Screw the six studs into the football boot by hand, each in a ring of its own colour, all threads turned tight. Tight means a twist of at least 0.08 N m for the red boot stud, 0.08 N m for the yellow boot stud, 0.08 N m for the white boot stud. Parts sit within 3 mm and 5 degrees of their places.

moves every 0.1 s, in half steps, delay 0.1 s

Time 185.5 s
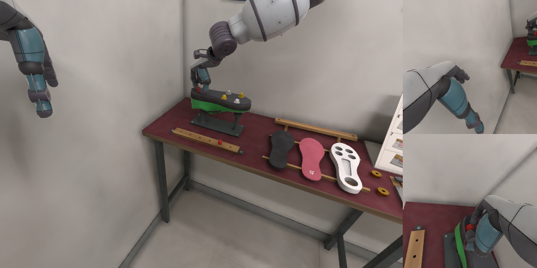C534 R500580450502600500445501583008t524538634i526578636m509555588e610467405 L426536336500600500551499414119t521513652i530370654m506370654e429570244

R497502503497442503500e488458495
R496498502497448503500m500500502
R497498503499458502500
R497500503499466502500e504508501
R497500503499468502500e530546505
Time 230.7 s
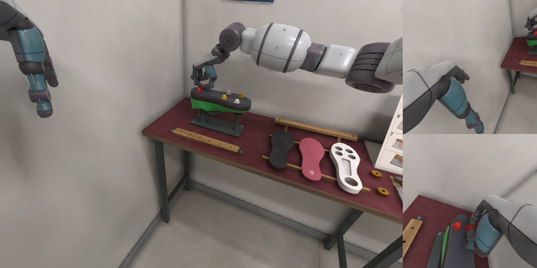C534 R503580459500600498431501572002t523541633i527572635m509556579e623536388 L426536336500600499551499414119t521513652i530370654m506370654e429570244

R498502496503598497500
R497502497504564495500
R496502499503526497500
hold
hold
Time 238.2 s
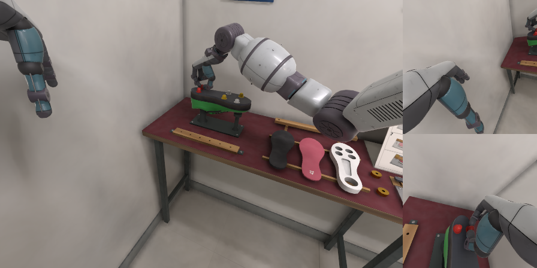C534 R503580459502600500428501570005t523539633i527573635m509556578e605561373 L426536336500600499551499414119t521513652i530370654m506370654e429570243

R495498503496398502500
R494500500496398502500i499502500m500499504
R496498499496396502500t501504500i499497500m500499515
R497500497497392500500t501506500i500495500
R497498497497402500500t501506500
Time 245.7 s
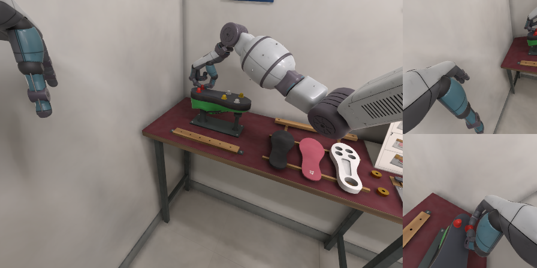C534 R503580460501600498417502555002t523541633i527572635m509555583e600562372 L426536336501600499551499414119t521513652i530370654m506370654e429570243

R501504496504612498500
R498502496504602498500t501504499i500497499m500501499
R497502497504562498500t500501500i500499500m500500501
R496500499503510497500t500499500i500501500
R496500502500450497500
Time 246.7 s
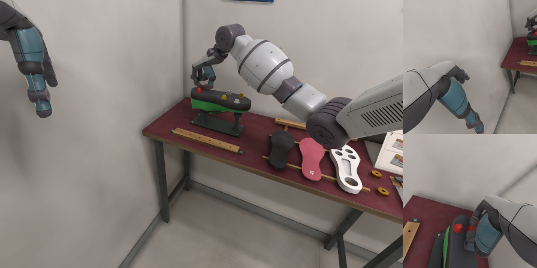C534 R503580459502600500425501566005t523538633i527574635m509555581e599565370 L426536336500600500551499414119t521513652i530370654m506370654e429570243

R496498502496390502500i499502500m500500504e475436557
R496498502496390502500t501503500i500499500m500500512
R496498499496388502500t501506500i500496500
R496498499496392502500
R496498499497426500500t500500501i500501500
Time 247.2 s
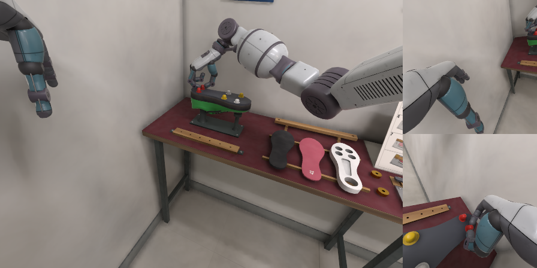C534 R502581459501600501403501475004t524540633i527574635m509554591e593548384 L426536336500600499551499414119t521513652i530370654m506370654e429570244

R498500499498468499500t500501499i500499499m500500499
Rt500504498i501497498m500500496
R501502498500504500500t501506497i501495498
R502502501500540500500m500500496
R502502501500584500500t501506497i501495498m500500496
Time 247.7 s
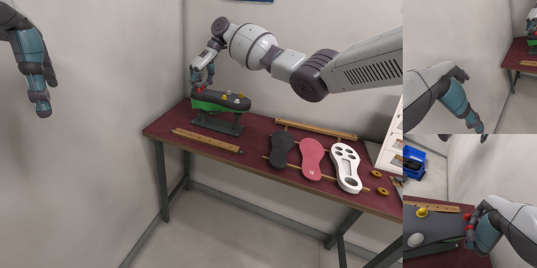C534 R502581459500600501416501446002t524541633i527572634m509555590e586540389 L426536336500600499551499414119t521513652i530370654m506370654e429570243

R504502501500606500500t501506498m500500496
R504500501502610501500m500500496
R503502500502608501500m500500496e545572441
R503502500503606503500m500500496
R503502497503606500500
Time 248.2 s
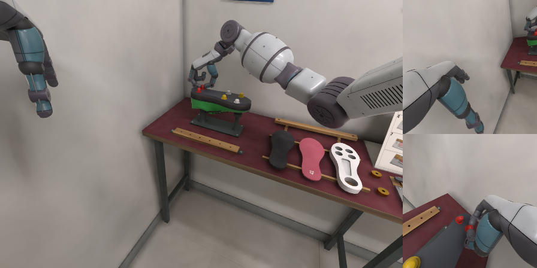C534 R503581460501600499404501527002t524541633i528572634m509555584e600557377 L426536336501600499551499414119t521513652i530370654m506370654e429570243

R503504497503608500500m500501497
R501504496503610500500e448548451
R501504496504614498500
R498502496503592497500
R497502497503548497500
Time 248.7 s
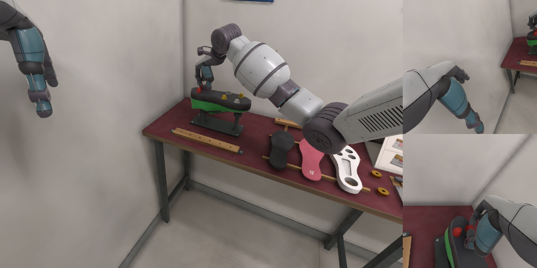C534 R504581459499600498467501594002t523541633i528572634m509556579e593569364 L426536336500600499551499414119t521513652i530370654m506370654e429570244

hold
hold
hold
Rt501503499i500498499
R496500502498492499500t499500500i500499500
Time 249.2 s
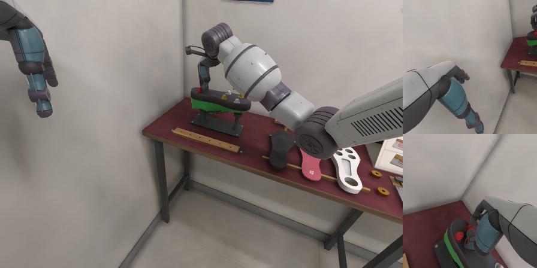C534 R504581459499600500487500599002t523541633i528572634m509556579e588571363 L426536336500600499551499414119t521513652i530370654m506370654e429570244

R496500502498456499500t500499500i500501500
R496498505498414499500
R499498504500392500500t501499500i500502500
R499498504499390502500
R496498505497392503500t500498500i500502500
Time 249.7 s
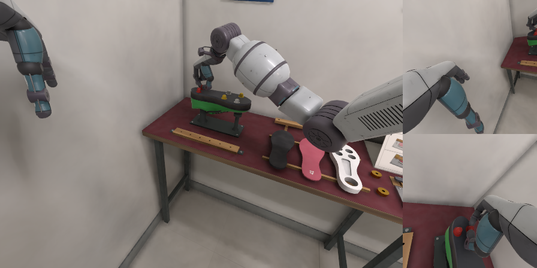C534 R503580459502600500442501581005t523539633i527573635m509556579e597567368 L426536336501600500551499414119t521513652i530370654m506370654e429570243

R495498503497394503500
R496498502497392503500i500501500
R497498500496392502500t501502500i499501501m500499506
R496496502496390502500t501506500i499497501m500499514
R496498499496388502500t501507500i500496501
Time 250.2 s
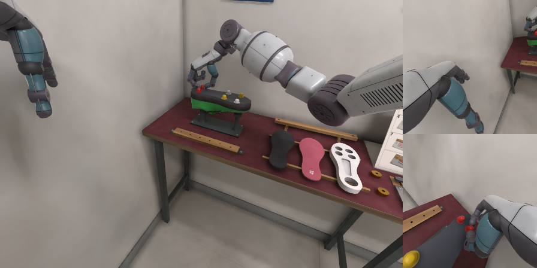C534 R502580459502600501400502501007t523538633i527575635m509555581e599552381 L426536336500600499551499414119t521513652i530370654m506370654e429570244

R496500499497412500500t501501500i501495500
R496502499497456500500i500499499
Rt500502498i500497497m500500499
Rt500506497i501496497m500499496
R502500501500528500500t500507498i501495498
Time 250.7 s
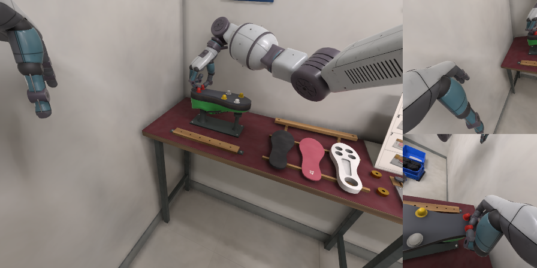C534 R501581459500600500416500445003t524540633i527572635m509555593e587539389 L426537336501600499551499414119t521513652i530370654m506370654e429570243

R502502501501570498500m500500496
R504502501501600498500i501495498m500500496e574580450
R504502501502606501500m500500496
R504502501502606501500m500500496
R503502500502604501500m500500496
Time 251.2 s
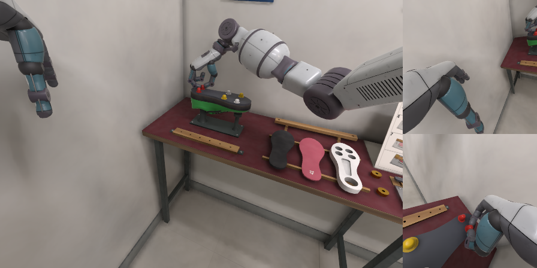C534 R502580459502600499400502502001t523541633i527572635m509554586e598552381 L426536336501600499551499414119t521513652i530370654m506370654e429570243

R504504498503606500500e514560446
R503504497504606501500t502506498m500500496
R503504497503610500500
R500504497503612500500
R500504497503604497500m500501498
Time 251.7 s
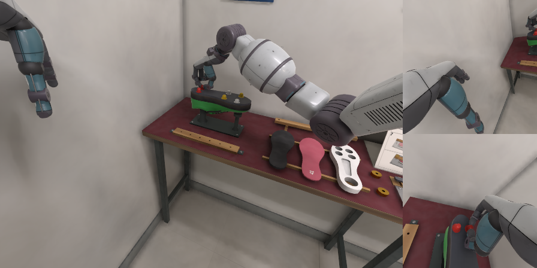C534 R504580459500600498442501582001t523542633i527572635m509554580e600566369 L426536336501600499551499414119t521513652i530370654m506370654e429570244

R497504497503566497500
R497504500503526497500
hold
hold
R497502500t502505498i500497498
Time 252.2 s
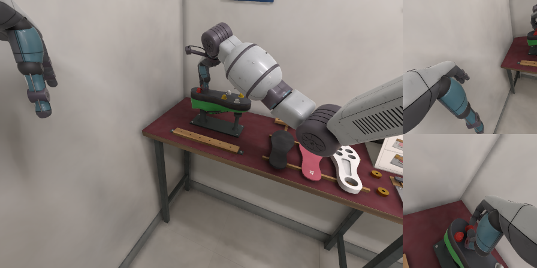C534 R504580459499600500488500599002t522541633i527572635m509555579e590570364 L426536336500600499551499414119t521513652i530370654m506370654e429570244

R496500502500492497500t500501500i500499500
R495500503498454499500t500499500i500501500
R495498503498414499500
R499498504500392500500t501499500i500501500
R499498504499388502500t500499500i500501500
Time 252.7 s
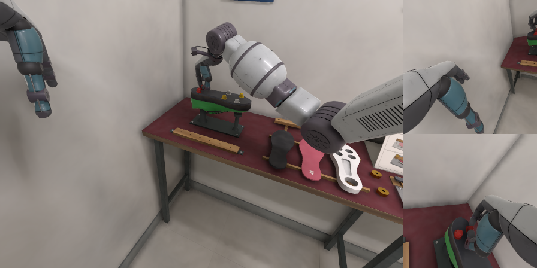C534 R503580459501600499459501591004t522540633i527573635m509555579e596567367 L426536336501600500551499414119t521513652i530370654m506370654e429570244

R496498505497392503500t500497500i500503500
R495498503496394502500
R496498502496394502500t500499500i499503500m500500502
R494498500497394503500t501501500i499502500m500499507
R497500500497392503500m500498509
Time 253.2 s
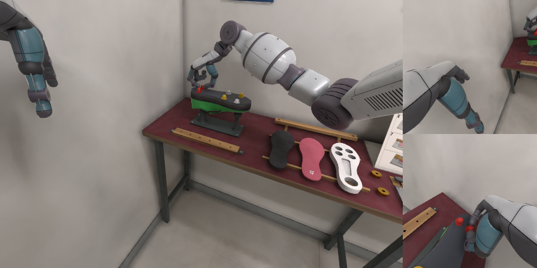C534 R502580459502600501402502520008t522537633i527576635m509555579e602554379 L426536336500600499551499414119t521513652i530370654m506370654e429570244

R496500499496390502500i500501500m500499509
R496498499497410500500t501501500m500500507
R496500499497452500500m500501505
Rt501504500i500496500
R503502500t501500500i500495500
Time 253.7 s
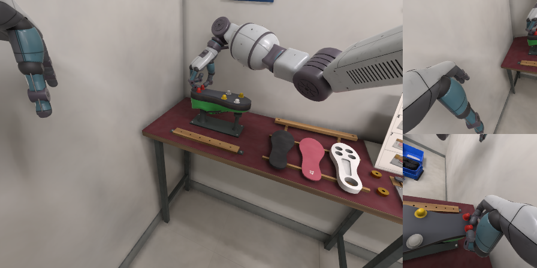C534 R501581459500600501416500446007t524539633i526578635m509554591e588539390 L426536336500600499551499414119t521513652i530370654m506370654e429570244

hold
Rt500499500i500495500
Rt500503499i500497499
Rt501509496i502493496m500500497
Rt501515493i502489493m500499496
